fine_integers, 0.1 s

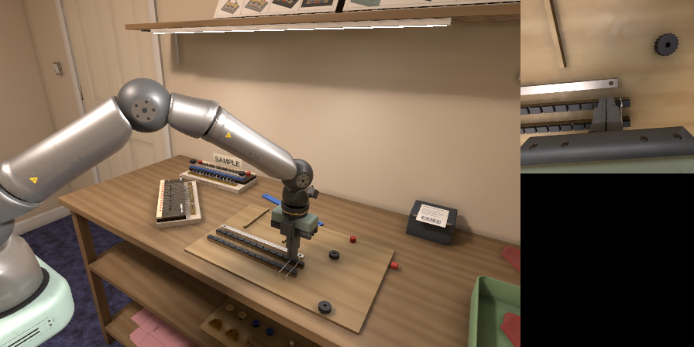R 540 -399 837, 0 0 -100, 2 -100 0, 1. Base. Camera -67 -711 1343, 76 52 -38, 57 -82 0
53957,-39946,83723,-31392,-244,18,57,0,0,0

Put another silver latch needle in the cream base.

53988,-39908,84121,-31397,-251,14,0,2,25,0
